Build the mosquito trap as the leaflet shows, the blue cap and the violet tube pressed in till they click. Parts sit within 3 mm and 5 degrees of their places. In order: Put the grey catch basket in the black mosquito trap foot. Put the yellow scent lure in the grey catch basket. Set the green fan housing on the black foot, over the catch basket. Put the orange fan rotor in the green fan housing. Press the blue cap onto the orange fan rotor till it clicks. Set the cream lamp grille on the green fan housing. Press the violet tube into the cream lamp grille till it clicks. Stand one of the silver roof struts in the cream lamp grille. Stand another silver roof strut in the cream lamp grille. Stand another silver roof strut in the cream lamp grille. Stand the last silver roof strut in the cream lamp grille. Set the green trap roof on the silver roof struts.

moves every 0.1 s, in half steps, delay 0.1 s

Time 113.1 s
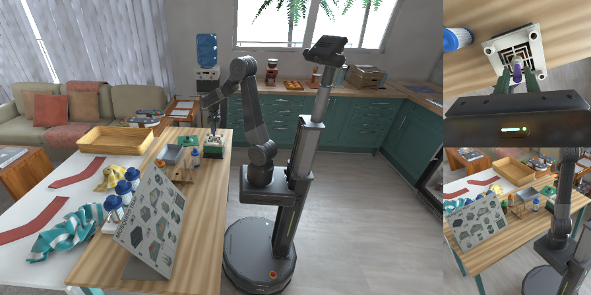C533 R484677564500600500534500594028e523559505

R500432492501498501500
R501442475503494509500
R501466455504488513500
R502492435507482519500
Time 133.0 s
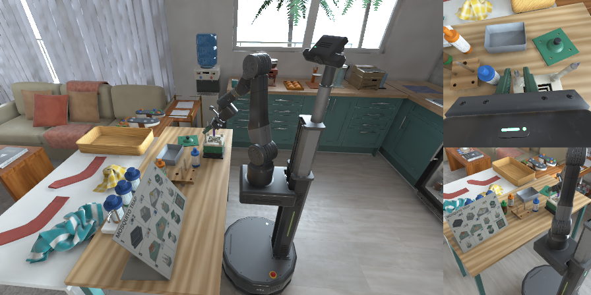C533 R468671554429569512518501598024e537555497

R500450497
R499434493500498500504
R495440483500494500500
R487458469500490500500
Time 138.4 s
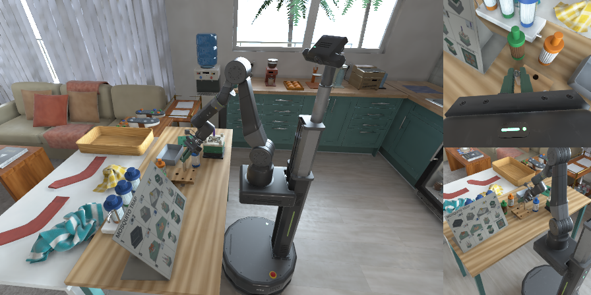C533 R442682490439569461447500585011e515559491

R575468559500524500500
R578470559501524501500
R576470560500524500500
R573470563500524500500
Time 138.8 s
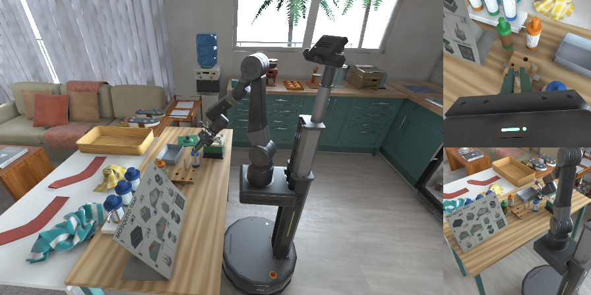C533 R458675503432568473463500593011e533554488

R570470568501524499500
R566470572501524499500
R562470577500526500500
R556470582500526500500
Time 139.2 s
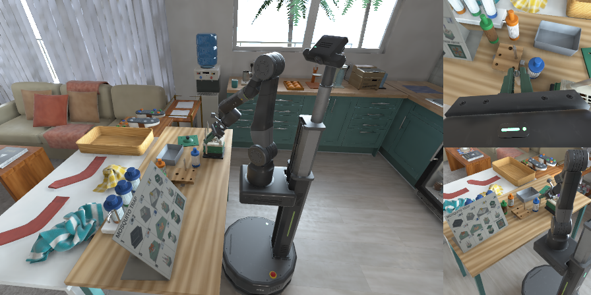C533 R474668518428568486481500598011e547552481

R549470586501526499500
R544470590501526499500
R539468593500526500500
R533470596500526500500
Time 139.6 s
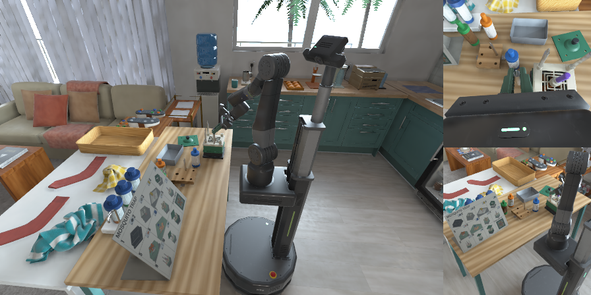C533 R485661538427569501501500600011e551552477

R530470598501526499500
R529470597501524499500
R527472595500524500500
R526484591500524500500
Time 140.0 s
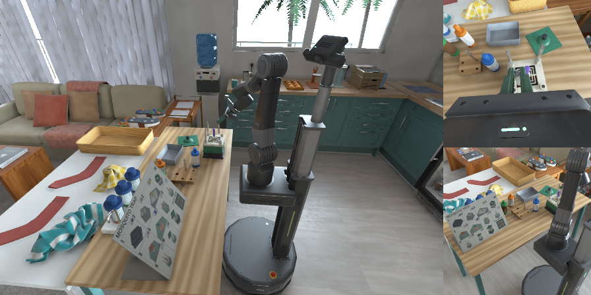C533 R492654559429569514520500598011e550552481

R523502580501522499500
R516528557503516500500
R508548534501510501500
R504546516
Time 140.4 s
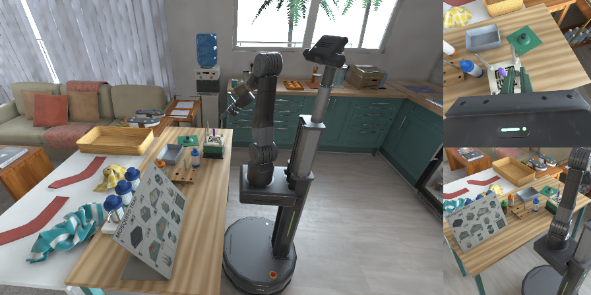C533 R496657575431569524533500594011e547553490

R501532501
R502516496
hold
hold
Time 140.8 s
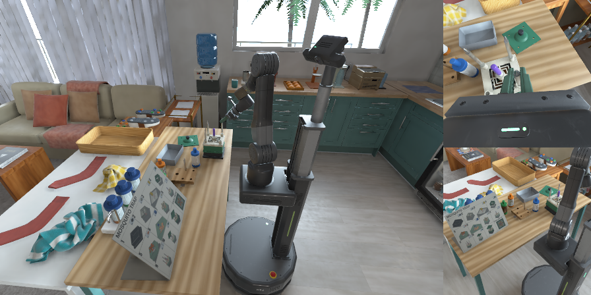C533 R496663576431568525534500594011e545554498

hold
R499506499500500497500
R496514498
R496516498
R499514499
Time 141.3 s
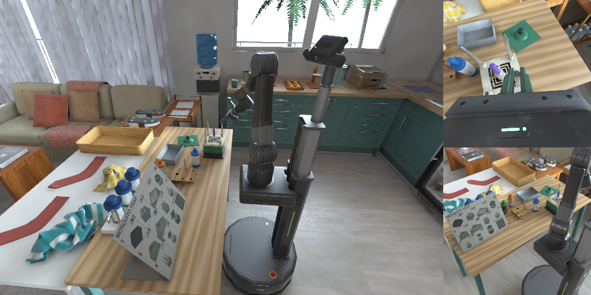C533 R496665576432569525534500594011e545554499

R501508499
R500502497
hold
hold
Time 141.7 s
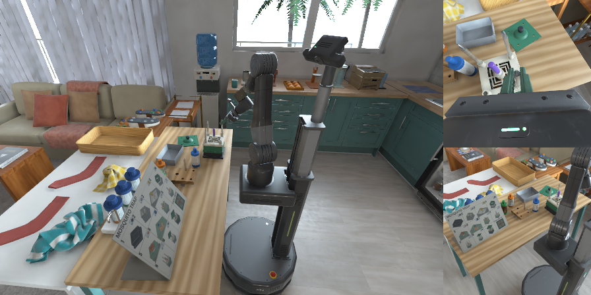C533 R496667576432569525534500594011e544555501

R499506499
R500516500
R501518499
R501516499501500501513
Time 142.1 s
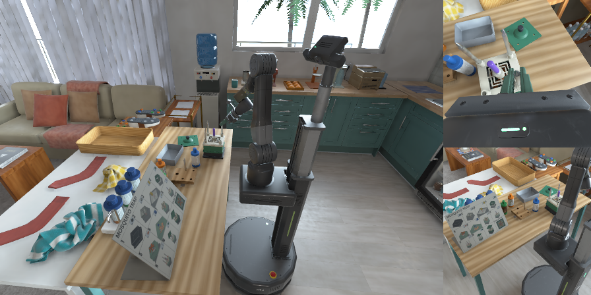C533 R496669576432569525534500594011e544555502

R500510497
R500504497500500500500
hold
hold
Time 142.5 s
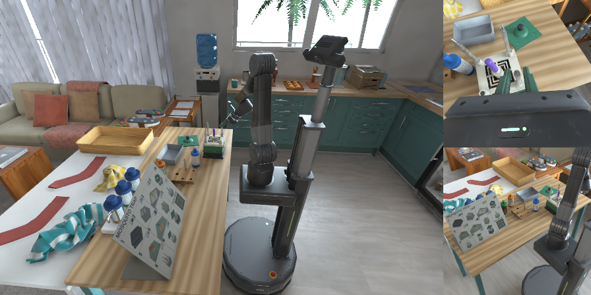C533 R496671576432569525534500594024e544556505

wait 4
R499496499
R499486499
R500474497
R500450497
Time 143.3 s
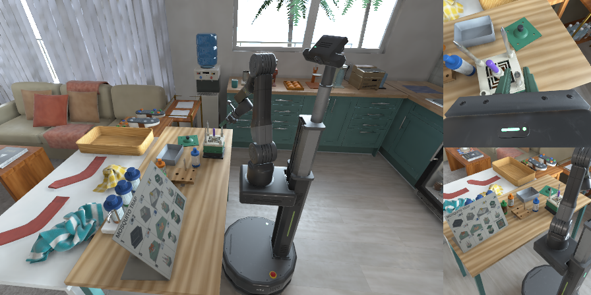C533 R496669576432569525534500594024e544555504

R499434496500500500504
R495438483500498500500
R490454466500496500500
R482482443500492500500
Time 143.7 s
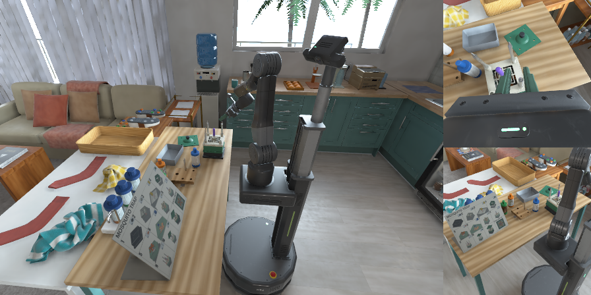C533 R496657574432569524533500594024e547553492

R477508423500488500500
R471520412500488500500
R468524406500488500500
R467526404500486500500
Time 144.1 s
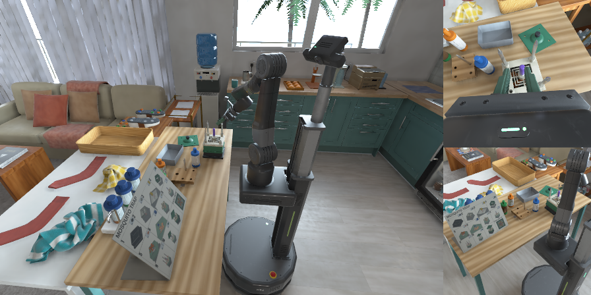C533 R490659557430569519526500597028e549552482

R461526407500486500500
R454526411499486501500
R447526415499484501500
R438526423500484500500
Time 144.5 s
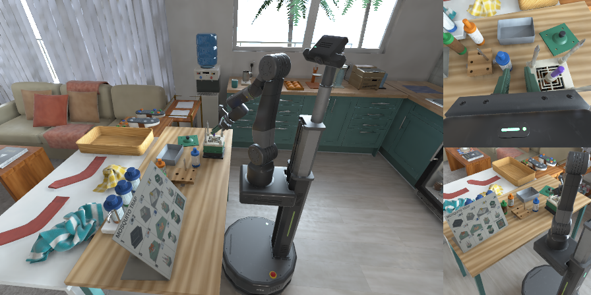C533 R481664537428569511515500599028e552552477

R433526429500486500500
R425526436499486501500
R419526441499486501500
R415526448499486501500
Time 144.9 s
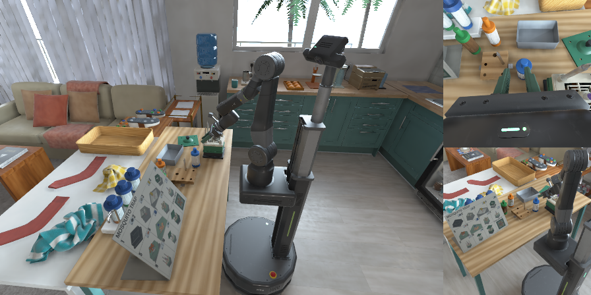C533 R465670521427569503505500600028e547552481

R414524450499486501500
R416524453500488500500
R425526458500488500500
R444536470
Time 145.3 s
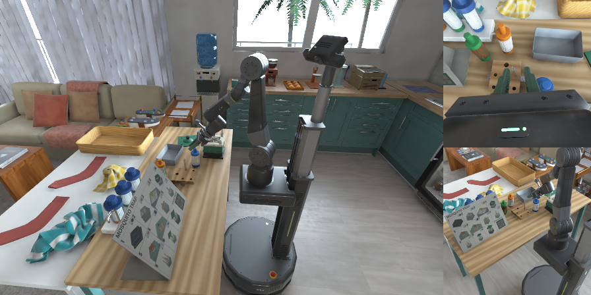C533 R447676510428569497495500600028e532554487

R468546484499496501500
R486542494
R497530500
R501514501
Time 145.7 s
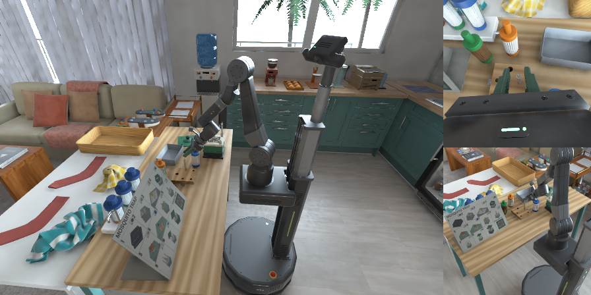C533 R441685507428569494492500600028e519558493

hold
hold
hold
R501500499
R499506499
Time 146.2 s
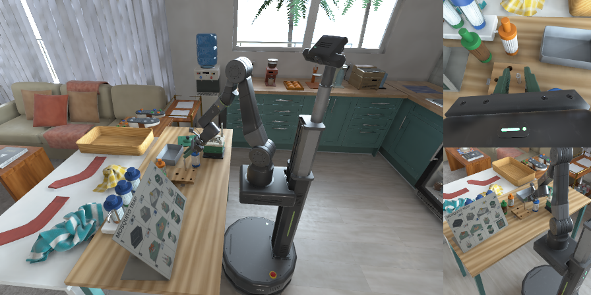C533 R441687507427569494492500600028e517559495

R496518498
R492532500501498501500
R489544500
R492546500
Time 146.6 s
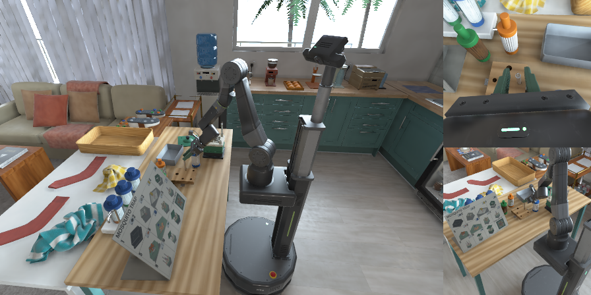C533 R439692507427568494491500600028e512561498

R496536498
R501522499
hold
R501500499
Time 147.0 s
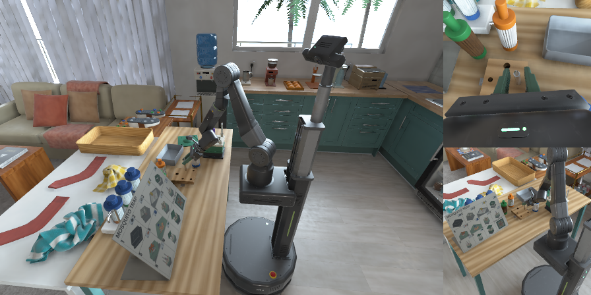C533 R438699507427568494491500600028e503567505

hold
R501498499500500500495
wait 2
R501500499
R501500499500500500495
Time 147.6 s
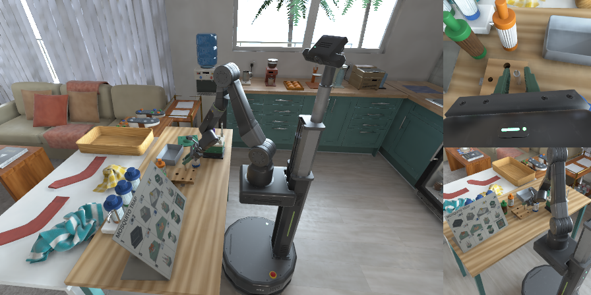C533 R438699507427568494491500600022e503567505

hold
R501498499500500500495
hold
R501498499500500500496
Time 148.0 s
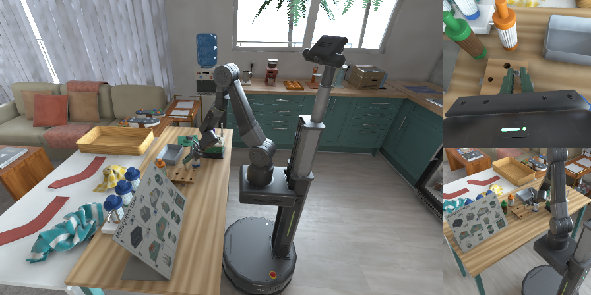C533 R438699507427568494491500600012e503567505

hold
hold
hold
R501500499500500500497
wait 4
R503500500
hold
hold
hold
R501488499
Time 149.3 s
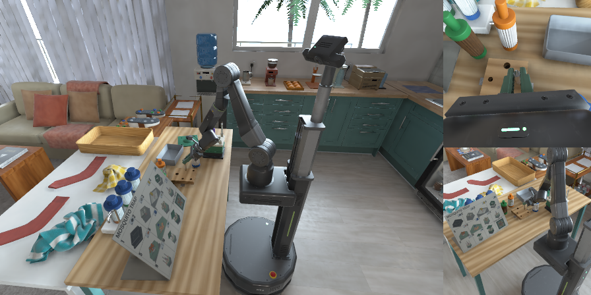C533 R438699507427568493491500600011e503567505

R501476499
R501462499
R501452499
R504446499
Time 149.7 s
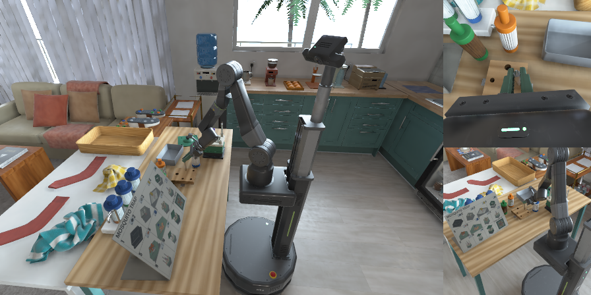C533 R438694507427568493491500600011e508564501

R513444502
R538450505500496500500
R565458510500492500500
R583464515500490500500
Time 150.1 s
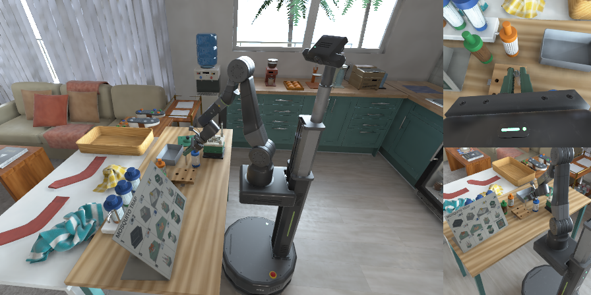C533 R442683508427568492490500599011e521557493

R591466518500490500500
R593468522500490500500
R590468528500492500500
R583466537500494500500
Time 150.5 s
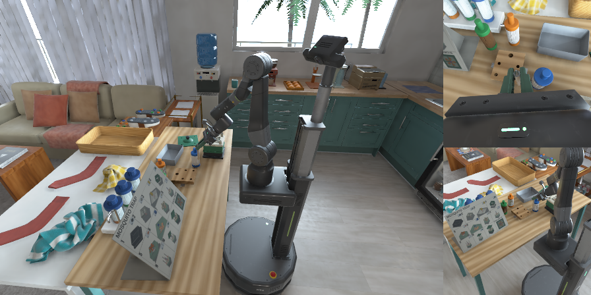C533 R462675512428568487482500598011e538553487

R577466549500494500500
R566466561
R558466572501500499500
R550468579501502499500
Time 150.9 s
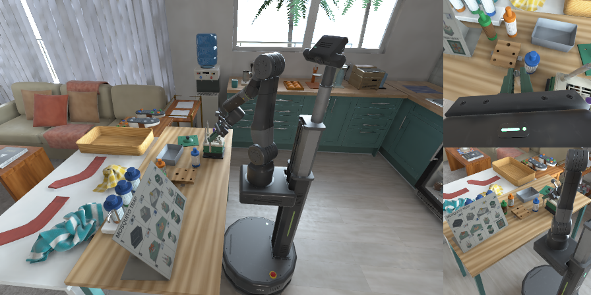C533 R479667523428568484478500598011e548552482

R542468585500504500500
R536470584500504500500
R532474577500504500500
R524492557500504500500
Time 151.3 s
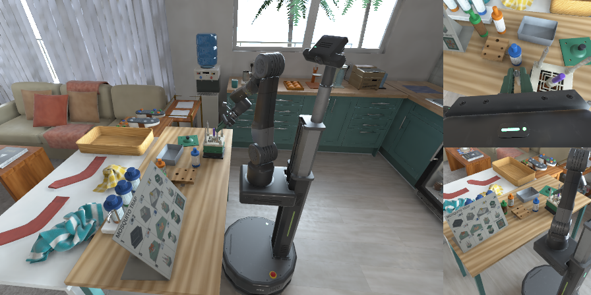C533 R489660541428568486480500598011e548552486

R517512539
R509522519
R501522504
R499514499
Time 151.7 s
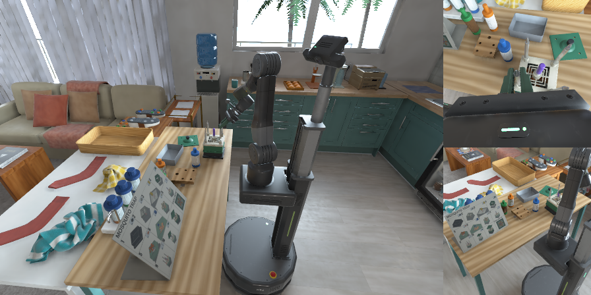C533 R494661550428568487482500598011e546553494

hold
R500500497
hold
hold
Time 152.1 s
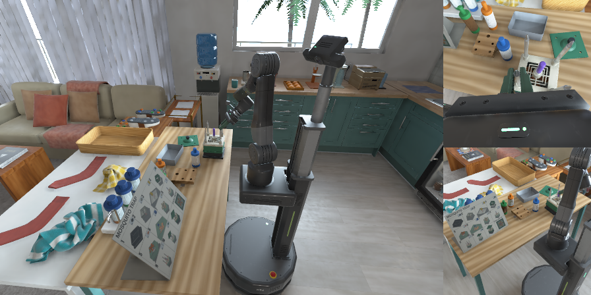C533 R494663550428568487482500598011e545553495

hold
R497498500
R496498498
hold
hold
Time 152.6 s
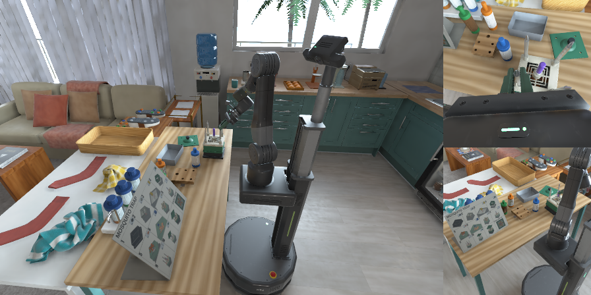C533 R493663550428568487482500598011e545553495

hold
R501508499
R501516499501502501500
R499518499
R500514497
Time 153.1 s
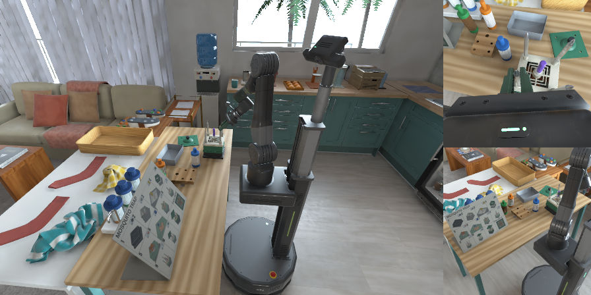C533 R493666550428568488483500599011e545554497

R500508497
hold
hold
hold
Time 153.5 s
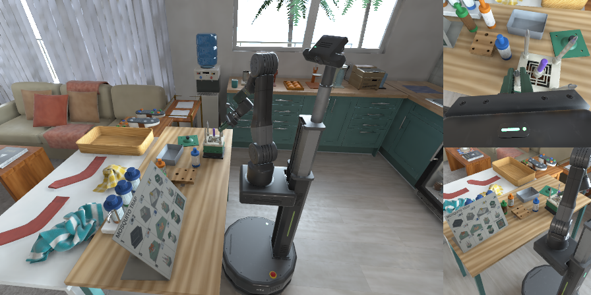C533 R493667550428568488483500599011e544554498

R499508499
R499516499
R499518499
R499516499499498499513
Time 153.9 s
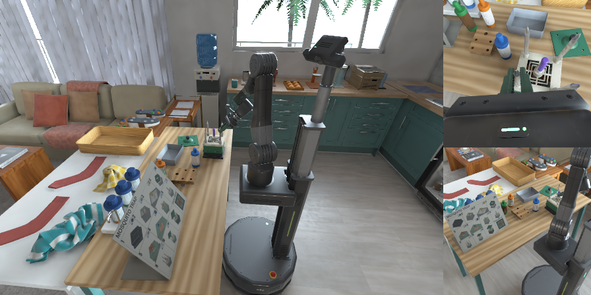C533 R493670550428568488483500599011e544554500

R499510499
hold
hold
hold
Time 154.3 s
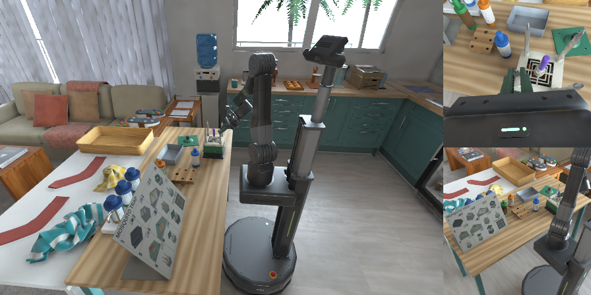C533 R493671550428568487482500598019e543555503

hold
hold
hold
R501486499
R501468499
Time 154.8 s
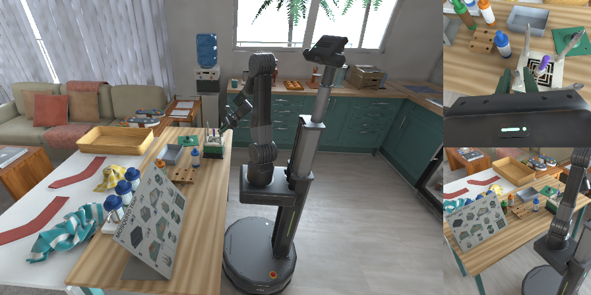C533 R493671550428568487482501598024e543555503

R499442499
R494422500500500500526
R484418509
R470430523500502500500
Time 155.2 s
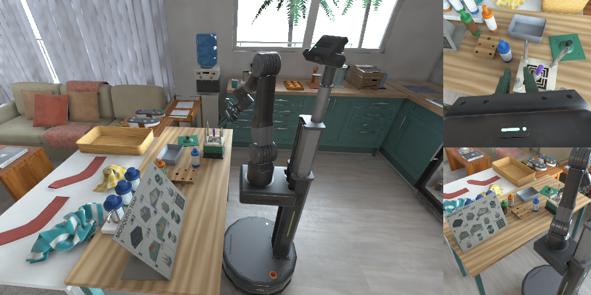C533 R492657551428568487482501598024e546553492

R449460543500504503500
R433492558500504503500
R425514569500506503500
R423524570501506501500
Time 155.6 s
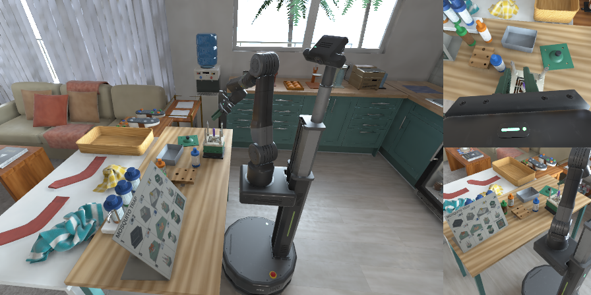C533 R480651562427568488485501599024e544553494

R423528567501506501500
R423528567500506503500
R423528567500508503500
R425528569501508501500
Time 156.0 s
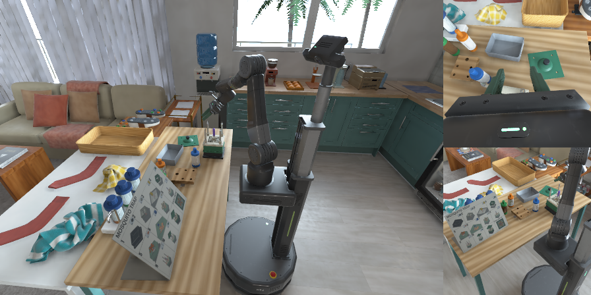C533 R463657577426567491489501599050e534558511

R426526567501508501500
R426528567501508501500
R428536566503508503500
R432546562501508504500
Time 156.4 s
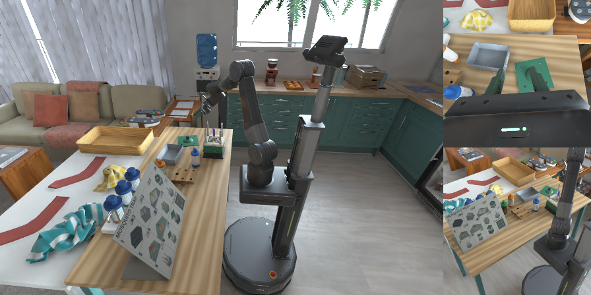C533 R446663593425566496495500600050e523567524

R443564554500506503500
R452580543501506501500
R467592532
R480598519
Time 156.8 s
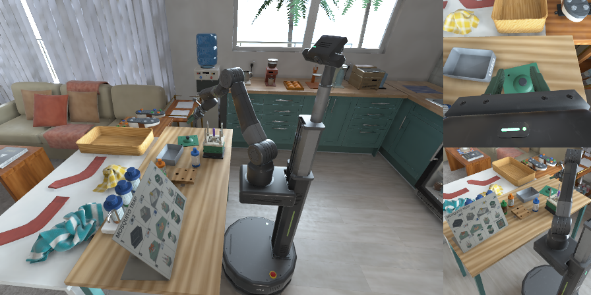C533 R434679604424565499499500600050e512579537

R491596511501502501500
R498586504
R501560501
R501536499
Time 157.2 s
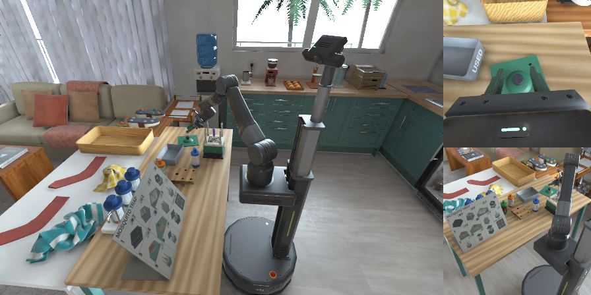C533 R431699606424565500500500600050e505591547

R503514497
R503504497
hold
hold
hold
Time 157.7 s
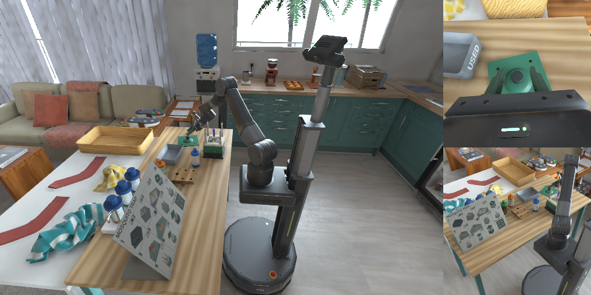C533 R431703606424565500500500600050e504594549

hold
R503496497
hold
R504496499
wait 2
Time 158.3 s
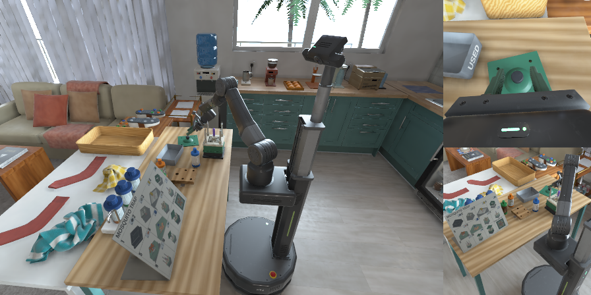C533 R432702606424565500500500600050e504594549

hold
R497508497
R493520496
R487534495
R487542495499500501500
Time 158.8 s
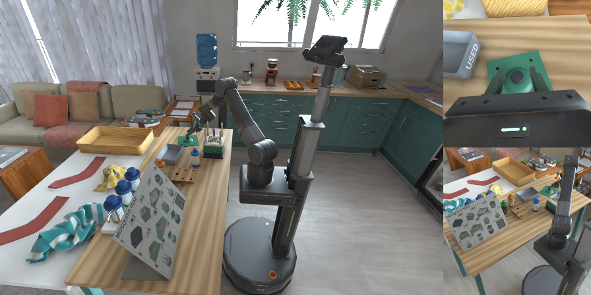C533 R430705606424565500500500600050e503595550

R493538496
R500526497
R501510499
hold
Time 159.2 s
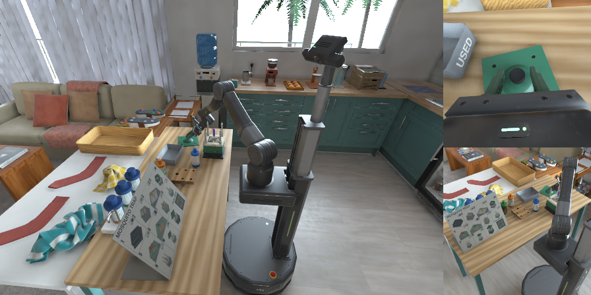C533 R429713606424565499500500600050e501601553

hold
R501498499500500500495
hold
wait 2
R503498497500500500495
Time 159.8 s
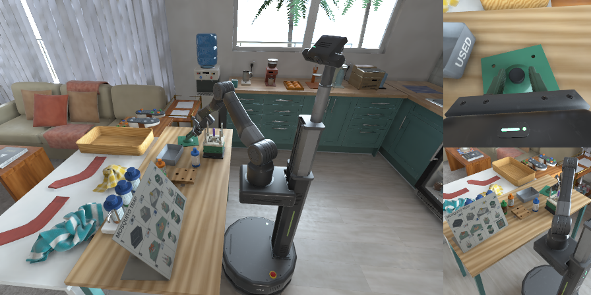C533 R429713606424565499500501600045e501602553

hold
R501498499500500500495
hold
R500498497500500500495
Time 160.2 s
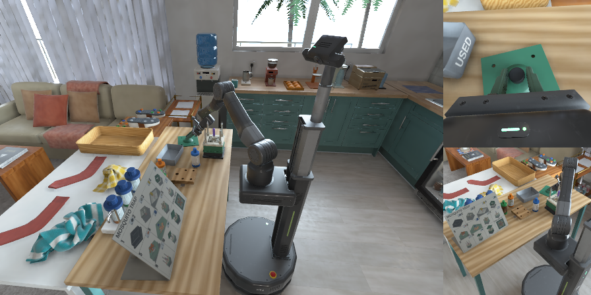C533 R429713606424565499500501600035e501602553

hold
R503496497500500500495
hold
R501496499500500500495
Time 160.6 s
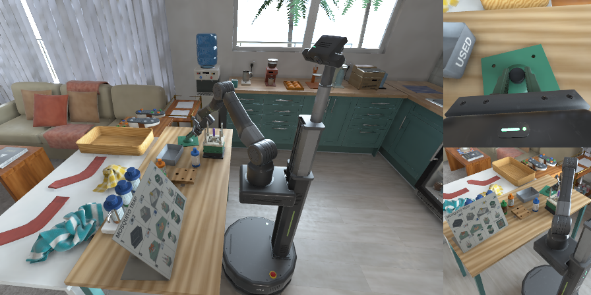C533 R429713606424565499500501600029e501601553

hold
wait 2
R501486499
R504470499
R513446502500502500500
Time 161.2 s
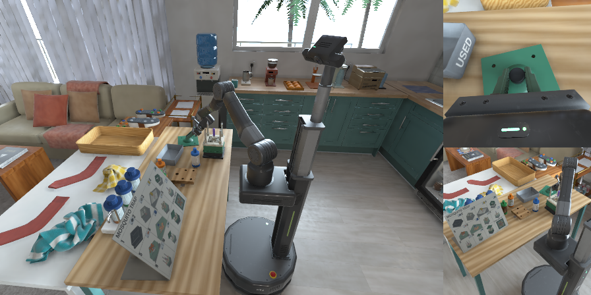C533 R429712606424565499500501600029e501601553

R525426506500504500500
R546420514500508500500
R563422520500512500500
R572426523500512500500
